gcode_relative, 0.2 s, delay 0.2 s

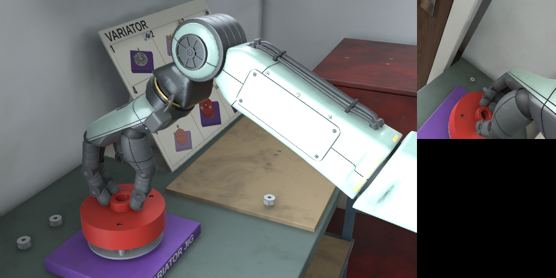R 634 -12 904, 3 0 -100, 100 4 3, 27, tips 19 33 148, 31 78 150, 7 80 149, -13 52 68. Camera 238 451 1278, 44 -79 -43, -88 -48 0

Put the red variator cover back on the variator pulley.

G91 G1 X-0.1 Y0.8 Z-2.9 A0.0 B0.0 C0.0 S11.9
